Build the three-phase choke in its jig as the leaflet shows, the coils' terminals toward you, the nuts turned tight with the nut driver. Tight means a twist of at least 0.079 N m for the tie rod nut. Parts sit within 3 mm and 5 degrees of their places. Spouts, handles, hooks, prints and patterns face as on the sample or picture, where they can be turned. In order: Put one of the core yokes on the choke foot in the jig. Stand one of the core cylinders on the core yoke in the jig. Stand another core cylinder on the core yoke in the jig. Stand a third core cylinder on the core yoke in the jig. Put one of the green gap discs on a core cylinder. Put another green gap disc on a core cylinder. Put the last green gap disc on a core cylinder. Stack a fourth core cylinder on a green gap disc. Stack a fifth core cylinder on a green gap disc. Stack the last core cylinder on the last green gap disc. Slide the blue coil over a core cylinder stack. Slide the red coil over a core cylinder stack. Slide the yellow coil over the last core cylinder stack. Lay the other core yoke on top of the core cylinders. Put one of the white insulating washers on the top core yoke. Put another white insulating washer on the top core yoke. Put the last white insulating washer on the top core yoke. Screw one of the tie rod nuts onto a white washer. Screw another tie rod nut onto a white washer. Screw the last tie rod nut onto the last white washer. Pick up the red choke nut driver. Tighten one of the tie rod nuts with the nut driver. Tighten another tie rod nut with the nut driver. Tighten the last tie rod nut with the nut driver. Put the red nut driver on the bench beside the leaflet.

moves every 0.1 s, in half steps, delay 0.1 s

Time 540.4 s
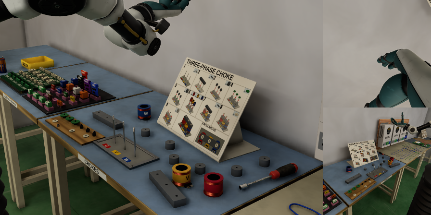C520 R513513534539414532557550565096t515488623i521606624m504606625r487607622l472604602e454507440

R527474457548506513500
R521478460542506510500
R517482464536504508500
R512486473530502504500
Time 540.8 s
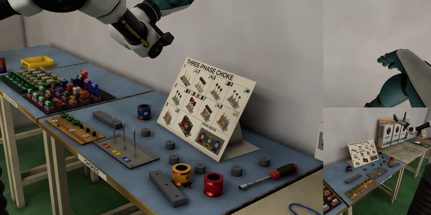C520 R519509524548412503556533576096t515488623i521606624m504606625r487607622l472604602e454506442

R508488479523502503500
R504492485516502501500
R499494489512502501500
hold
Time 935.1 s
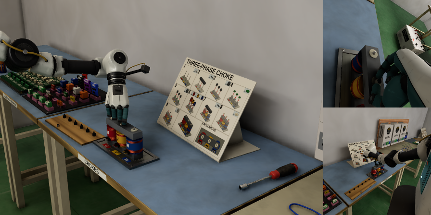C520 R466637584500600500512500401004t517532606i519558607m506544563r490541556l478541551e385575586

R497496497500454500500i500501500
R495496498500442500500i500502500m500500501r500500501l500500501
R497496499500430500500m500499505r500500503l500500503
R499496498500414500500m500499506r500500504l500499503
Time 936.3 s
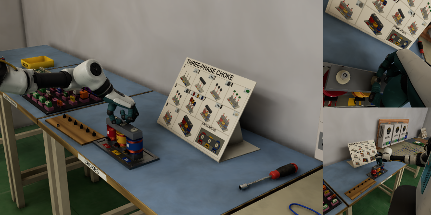C520 R466637584500600499595500531004t518534606i518562608m506543571r490541563l478540556e378575530

R501496502502438499500t500499500
R500496500502444499500
R500496500500444500500i500498499
R500496500500442500500
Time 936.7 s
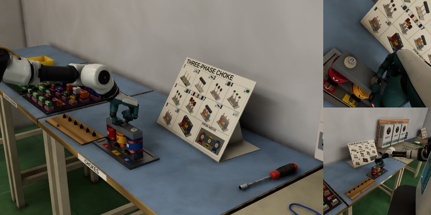C520 R467637584500600499568500574004t517533606i518561608m506543571r490540563l478539557e384565528

R498496501500444500500
R496496502500444500500
R495496502500448500500
R495496502500456500500i500498499
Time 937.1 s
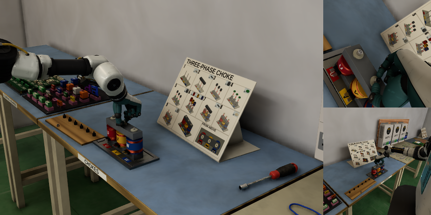C520 R467637585500600500538500592004t517533606i518561608m507543571r490540563l478539557e386566533

R495496502500462500500
R496496500500464500500
R496496500500466500500
R497496499498466501500t500501500
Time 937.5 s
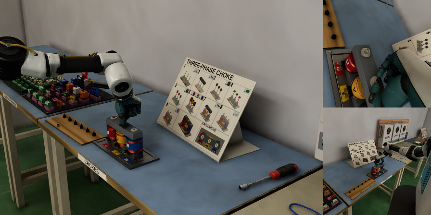C520 R467637585500600500512499599004t517533606i518561608m507543571r490540563l478539557e390567544

R494496501498474501500
hold
Rt500500501i500499500
Ri500499500
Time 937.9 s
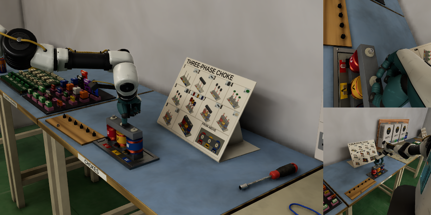C520 R467637585500600500497500600003t517534606i518560607m507543571r490540563l478539557e395564558

Ri500500499
Ri500500499
Ri500499500m500500503r500500503l501500502
Rt500501500i500497500m500500501r500500501l501500501
R491496500m500500499r500500499l501500499
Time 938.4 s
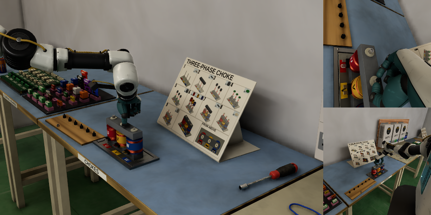C520 R467637585500600500497500600003t517534606i518560608m507543573r490540565l479539558e395564558

Rt501502499m500500497r500500497
Rm500500497r500500497l500500498
Rr500501498l500501498
Ri501497498m500501498r500501498
hold
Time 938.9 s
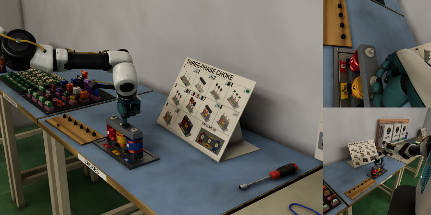C520 R467637585500600500498500600002t517535605i518560608m507543569r490540562l479540556e394564557

hold
R495494498499512498500
R495494498499526498500
R492494497502534499500
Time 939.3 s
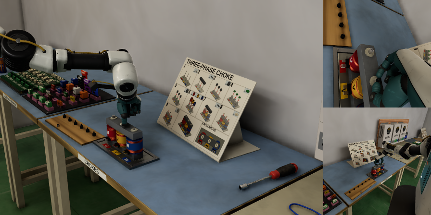C520 R467637585500600499500501600002t517534605i519560608m507544568r490541561l479540555e394565554

R493494499502536499500
R493494499502536499500
R494496501500536500500t500501500
R496496500500544500500
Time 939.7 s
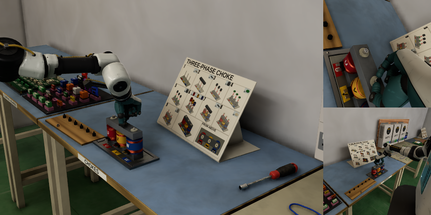C520 R467637585500600500525500597003t517534606i518561608m507544568r490541561l479540555e389567540

R497496499499554498500
R496496500501558497500t501501500
R496496500502558499500
R496496500502558499500
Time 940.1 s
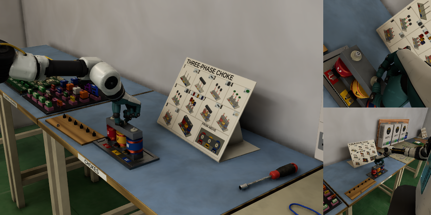C520 R467637585500600499557501582003t517534606i518561608m507544568r490541561l479540555e385565530

R496496502502558499500
R496496502501558497500
R496496502499564498500
R496496500500576500500
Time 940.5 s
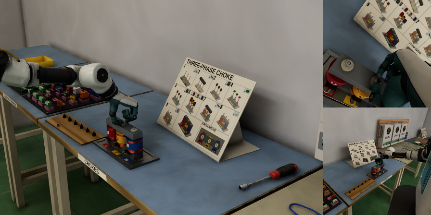C520 R466637584500600500588500548003t517534606i518560608m507544568r490541561l479540555e380570527

R496496502500588500500
R496496502499596498500
R496496502499604498500
R497496503499608498500
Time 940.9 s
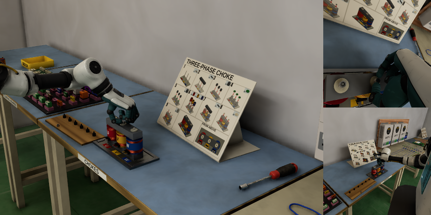C520 R466637584500600500599500487003t517534606i519560608m507544568r490541561l479540555e376583540

R498496505499608498500
R498496505500606500500
R497496503500604500500t501503499
R497496503498586501500
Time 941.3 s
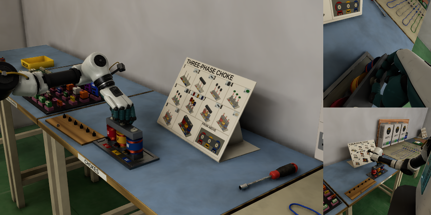C520 R466637584500600501570501428002t517534606i519557606m507544568r490541561l479540555e377588561

R496496502498570501500
R497496499497560499500
R497494499499548498500
R496494500500524500500
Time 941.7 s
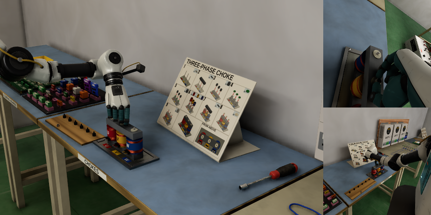C520 R466637584500600500522500402001t517535606i519557606m507544568r490541561l479540555e383579581

hold
hold
hold
Rt500501500i499500501m500500501r500500501l500500501
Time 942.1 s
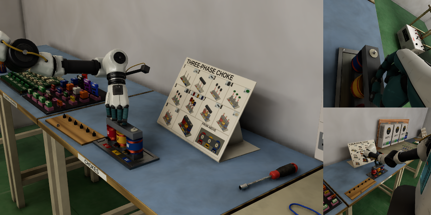C520 R466637584500600500512500401001t518535606i519557606m507544568r490541561l479540555e385576586

Rt500499500i499502501m500499504r500500502l500500502
R497496499i499503501m500500502r500498503l500500503
Rm500500502r500499503l500500502
Rt500499501i500502501m500500502
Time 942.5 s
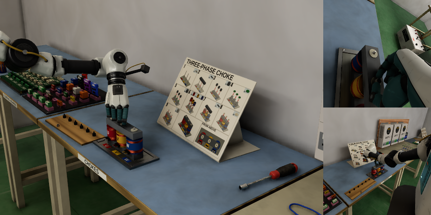C520 R466637584500600500512500401002t517534606i518559607m507543571r490540563l478540557e385575586

Ri500502501m500500503r500500502l500499501
hold
Rr500500501
R495496498500498500500i499501501l501500501
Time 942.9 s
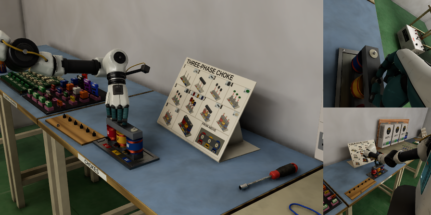C520 R466637584500600500512500401004t517533606i518561608m507544574r490540566l478539559e386575586

R495498498500480500500
R497498497500458500500
R497498497500446500500
R497498499500438500500
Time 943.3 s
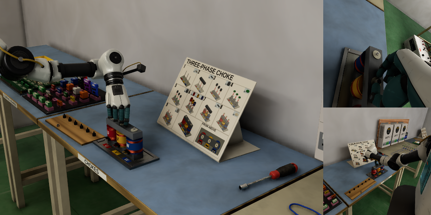C520 R466637584500600500531500405004t517533606i518562609m507544574r490540566l479539559e383580580

R497498499500420500500i500499499
R497498499500404500500
R497496499500394500500
R498496501500394500500
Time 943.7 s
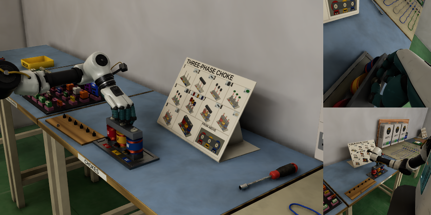C520 R466637584500600499585500447004t518533607i518561608m507544574r490540566l479539560e376587553

R498498501500394500500
R498498501503396501500t499500500
R498498501503402501500
R499498503503408501500
